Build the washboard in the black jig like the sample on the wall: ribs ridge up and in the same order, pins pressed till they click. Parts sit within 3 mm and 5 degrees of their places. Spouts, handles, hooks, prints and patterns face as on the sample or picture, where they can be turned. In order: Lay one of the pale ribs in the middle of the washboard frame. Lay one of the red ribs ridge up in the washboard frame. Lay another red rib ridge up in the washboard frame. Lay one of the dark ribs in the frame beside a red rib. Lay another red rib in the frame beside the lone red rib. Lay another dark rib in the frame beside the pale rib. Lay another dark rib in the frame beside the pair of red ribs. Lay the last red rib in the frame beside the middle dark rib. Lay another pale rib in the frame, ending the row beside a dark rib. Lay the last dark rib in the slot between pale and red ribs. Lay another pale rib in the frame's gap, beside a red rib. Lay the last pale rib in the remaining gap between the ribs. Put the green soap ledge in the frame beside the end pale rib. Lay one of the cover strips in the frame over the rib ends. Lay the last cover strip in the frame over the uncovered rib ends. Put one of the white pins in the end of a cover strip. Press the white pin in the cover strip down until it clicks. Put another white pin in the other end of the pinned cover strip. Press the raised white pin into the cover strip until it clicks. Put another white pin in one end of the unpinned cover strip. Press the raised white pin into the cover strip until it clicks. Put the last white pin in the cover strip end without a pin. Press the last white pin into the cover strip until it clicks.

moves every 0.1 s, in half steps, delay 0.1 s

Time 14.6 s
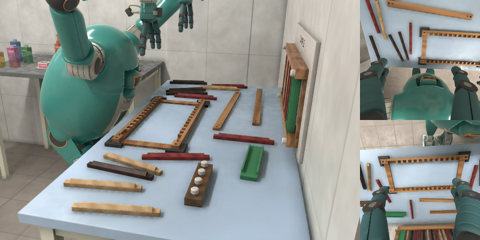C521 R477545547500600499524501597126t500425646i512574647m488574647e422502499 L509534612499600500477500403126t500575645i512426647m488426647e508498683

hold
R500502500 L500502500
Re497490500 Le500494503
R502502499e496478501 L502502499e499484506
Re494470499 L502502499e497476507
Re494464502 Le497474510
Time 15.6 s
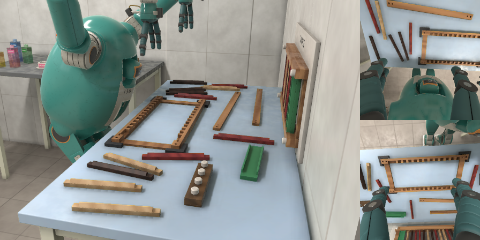C521 R477545547500600499524501597126t500425646i512574647m488574647e420491500 L509534612500600500477500403126t500575645i512426647m488426647e506490685

R498498501e495478503 L500498500
L500498500
hold
hold
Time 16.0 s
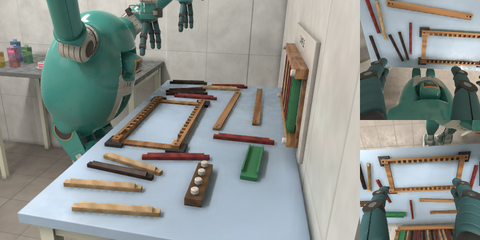C521 R477545547500600499524501597126t500425646i512574647m488574647e419485501 L509534611499600500477500403126t500575645i512426647m488426647e505486686

hold
R500498500
Rt500503500i500497500m500497500 Lt500497500i500503500m500503500
R500500497500498500500t500512500i500489500m500489500 L502502503t500488500i500512500m500512500
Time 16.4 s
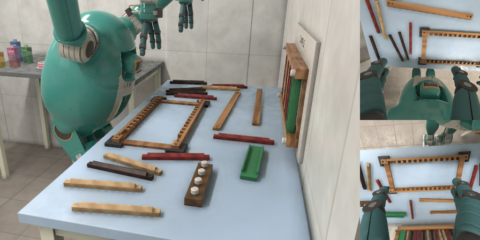C521 R477545547500600499524501597126t500425646i512574647m488574647e419486501 L509534612499600500477500403126t500575645i512426647m488426647e505486686

R501502494500496500500i500488500m500488500 L509508509t500488500i500512500m500512500
R499506491500492500500t500510499i500489499m500489499 L516516516500498500500t500490500i500511500m500511500
R498508487500486500500t500507499i500490499m500490499 L522524524t500493500i500511500m500511500
R498512480500480500500t500506500i500489500m500489500 L530534533500496500500t500494500i500511500m500511500
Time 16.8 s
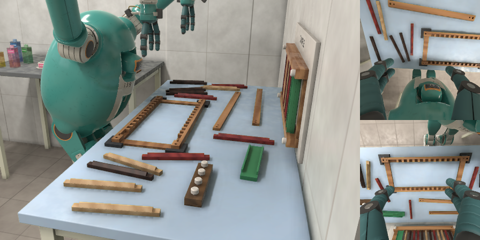C521 R477546546500600499519501598104t500438646i512559647m488559647e419487500 L511536614499600500478500402104t500562646i512440647m488440647e506487688

R498516472500474500500t500506500i500488500m500488500 L538542540t500494500i500511500m500511500
R497520468500468500500t500506500i500487500m500487500 L540546543500496500500t500494500i500511500m500511500
R499522464499466498500t500508500i500488500m500488500 L541544544500496500500t500493500i500511500m500511500
R498522462499466498500t500508500i500488500m500488500 L541544544500496500500t500492500i500511500m500511500
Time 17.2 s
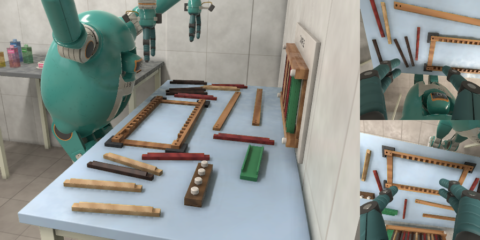C521 R477550539500600500498500600082t500446645i512545646m488545646e417492495 L519546623499600500481500402084t500554646i512454647m488454647e507493696

R496522463500464500500t500509500i500488500m500488500 L542546542502496499500t500491500i500512500m500512500
R496522463498464501500t500509500i500488500m500488500 L542546542502496499500t500491500i500512500m500512500e496520532
R498522462498464501500t500509500i500488500m500488500 L540544543500496500500t500491500i500512500m500512500
R498522462500464500500t500509500i500488500m500488500 L540544543499496498500t500491500i500512500m500512500
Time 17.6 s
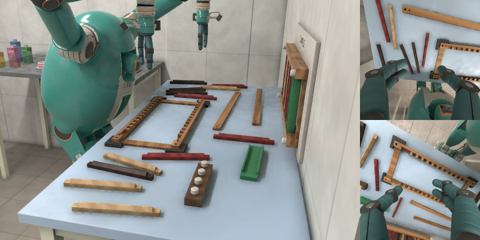C521 R476555531500600499471501596058t500456646i512531647m488531647e415499489 L529556632499600500484500401060t500544646i512467647m488467647e508499703

R496520463500466500500t500512500i500495500m500495500 L541544544499496498500t500489500i500506500m500506500
R496522463500466500500t500512500i500495500m500495500 L541544544500496500500t500488500i500506500m500506500
R496522463499464498500t500512500 L541544544502494499500t500487500i500504500m500504500
R498522462499464498500t500503499i500497499m500497499 L542546542t500496499i500504499m500504499
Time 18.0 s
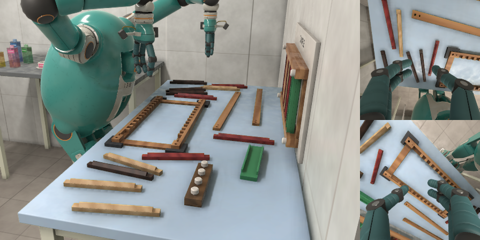C521 R475560523500600500446500584037t500469646i512523647m488523647e412508484 L538566642499600500487500401038t500531646i512476647m488476647e507505710

R498522462498464501500t500516495i500485496m500485496 L542546542500496500500t500483494i500515495m500515495
R498522462498464501500t500505500i500499500m500499500 L540546543500496500500t500496499i500503499m500503499
R496522463500464500500t500514496i500491497m500491497 L541544544500496500500t500484495i500510497m500510497e498516514
R495524462500464500500t500497502i500507502m500507502 L541544544500496500500t500503502i500493502m500493502e496512512
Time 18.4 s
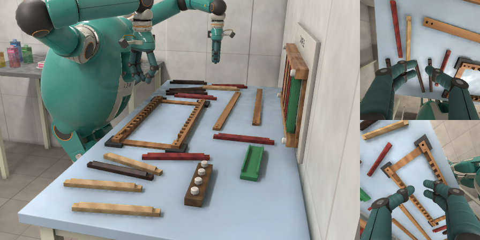C521 R474565515500600500425500566018t500480644i512516645m488516645e410516480 L547576652499600500490500401017t500520643i512485645m488485645e507511714

R498522462499464498500 L542544542499496498500i500494502m500494502e500516510
R498522462499464498500 L540548543502496499500t500507503
R496522463500464500500i500503501m500503501 L541544544502496499500
R496524463498464501500 L542546542499496498500
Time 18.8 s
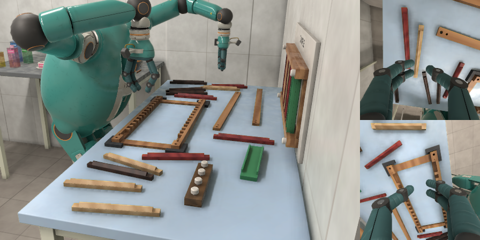C521 R474570506501600500410501543025t500478645i512521647m488521647e406525478 L556586661499600501493501400024t500521645i512480646m488480646e507514716

R498522462498464501500e488522496 L539546541499496498500
R498522462500464500500e486522498 L531542534500496500500
R496522463499466498500 L523536525
R496522463499466498500 L515526514
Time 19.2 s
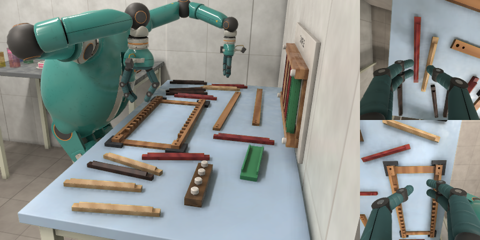C521 R473575498500600500401500517026t500478645i512521647m488521647e403531476 L564596670499600500496500400025t500522645i512480647m488480647e508519717

R496522463498464501500 L506518505502498499500
R498522462498464501500 L503510500
R498522462500464500500 L500506500
R498522462499464498500
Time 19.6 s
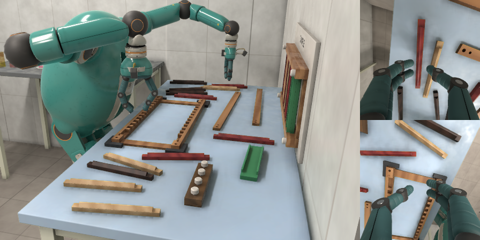C521 R472579491500600500400500493026t500478645i512521647m488521647e401536476 L565599671500600501497501400025t500522645i512480647m488480647e509521717

R497522465499464498500 L500500500
R496522463500464500500
R498522462500464500500
R498524462500464500500
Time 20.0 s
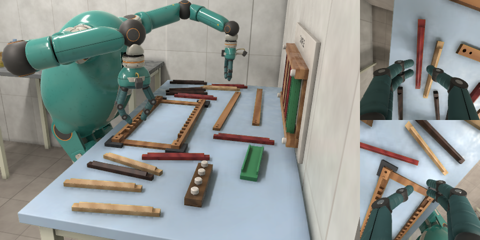C521 R471585481500600500407500463026t500478645i512521647m488521647e399541476 L565600671500600501497501400025t500522645i512480647m488480647e509521717

R498524462497464500500
R496522463499464498500
R496522463500464500500
R496522463498464501500
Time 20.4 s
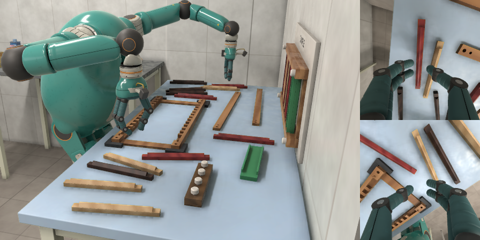C521 R471590473500600500421500439026t500478645i512521647m488521647e397545476 L565600671500600501497501400025t500522645i512480647m488480647e509521717

R499522464497464500500
R499522467499468498500
R496520471500472500500
R498518477500476500500
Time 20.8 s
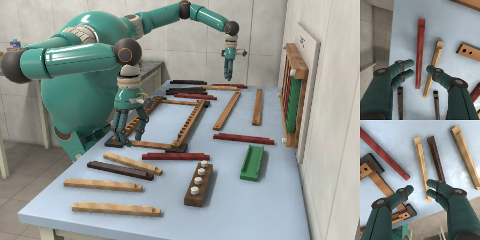C521 R470595466500600500438500421026t500478645i512521647m488521647e397546476 L565600671500600501497501400025t500522645i512480647m488480647e509521717

R500516483499482498500
R499514488499490498500
R499514496500496500500
R499510498
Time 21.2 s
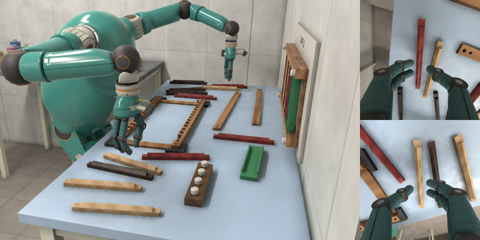C521 R470598462501600499448500415026t500478645i512521647m488521647e396547476 L565600671500600501497501400025t500522645i512480647m488480647e509521717

R500504500
R500502500
hold
hold
R500520503498498501500 L500522503
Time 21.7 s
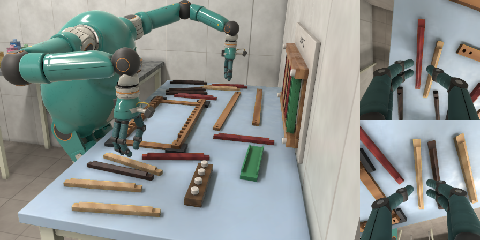C521 R470599462501600500448500414026t500478645i512521647m488521647e396548476 L565600671500600501497501400025t500522645i512480647m488480647e509521717

R501540504500498503500 L499542506498502501500
R502542503 L500544503
R503534500 L500534500
R500526500 L500524500
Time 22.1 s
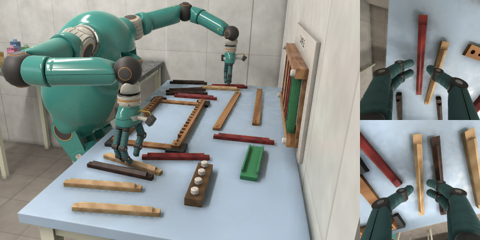C521 R470606463499600499449499414026t500478645i512521647m488521647e397549476 L565606672499600500496500400025t500522645i512480647m488480647e510524717

R498516501 L500516500
R500508500 L500508500
R500502500
hold
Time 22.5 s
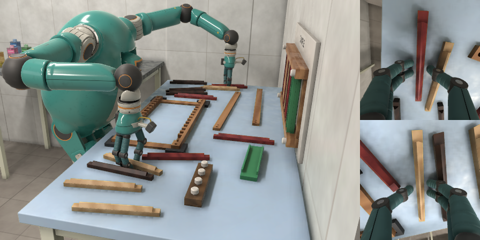C521 R470609463499600499449499414026t500478645i512521647m488521647e397550476 L565610672499600500496500400025t500522645i512480647m488480647e511526716

hold
Rt500504500i500495500m500495500 Lt500495500i500505500m500505500
hold
Rt500504500i500495500m500495500 Lt500495500i500505500m500505500
Rt500504500i500495500m500495500 Lt500495500i500505500m500505500
Rt500504500i500495500m500495500 Lt500495500i500505500m500505500
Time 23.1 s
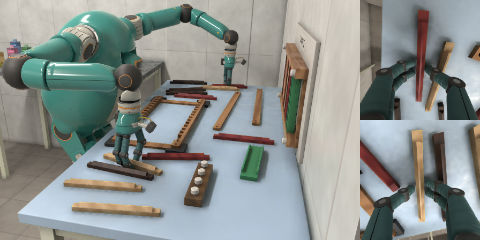C521 R470609463499600499449499414019t500481645i512517647m488517647e397550476 L565610672499600500496500400016t500517645i512484646m488484647e511526716

Rt500504500i500495500m500495500 Lt500501500i500505500m500505500
Rt500499500i500499500m500499500 Lt500497499i500502499m500502499
Rt500504499i500497499m500497499 Lt500493497i500504498m500504498
Rt500508496i500494497m500494497 Lt500487495i500506497m500506497
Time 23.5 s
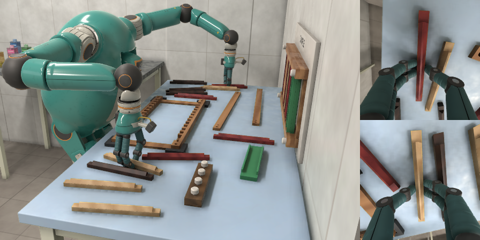C521 R470609463499600499449499414014t500483646i512514647m488514647e397550476 L565610672499600500496500400013t500517646i512487647m488487647e511526716

Rt500511496i500492497m500492497 Li500507497m500507497
R500498500 L502496499i500508497m500508497
R500492500t500510496 L502490499
R500478500 L500478500
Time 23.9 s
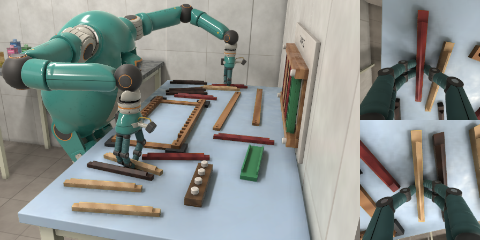C521 R470609463499600499449499414012t500485645i512513646m488513646e397550476 L565610672499600500496500400011t500515645i512486646m488486646e511526716

R500464503i500492497m500492497 L497464500
R503456518 L488454486e491472501
R510452542500496500500 L475450468500502500500
R517458569500492500500 L462456449500504500500
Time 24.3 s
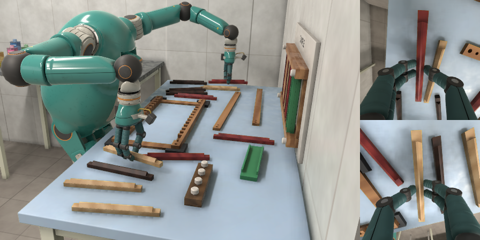C521 R470603464499600499449499414011t500485645i512513646m488513646e397548476 L564603670499600500496500400011t500515645i512486646m488486646e509522717

R522476590499492498500 L448476434500506500500
R524490600499490498500 L443488425500506500500
R527496604500490500500 L441496424500506500500
R524500596502492499500 L446500430500506500500
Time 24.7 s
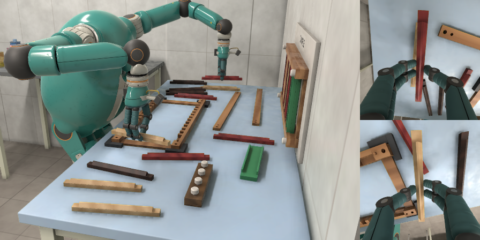C521 R475597483500600498455498411011t500485645i512513646m488513646e400543476 L553596657500600500492500400011t500515645i512486646m488486646e510518715

R519500582502492499500 L453500440500506500500
R516500572502492499500e539476500 L459500448e514490471
R517500573502494499500e546532492 L459500446501504502500e516488467
R520502584502492499500e561574493 L455500439500506503500e520492462
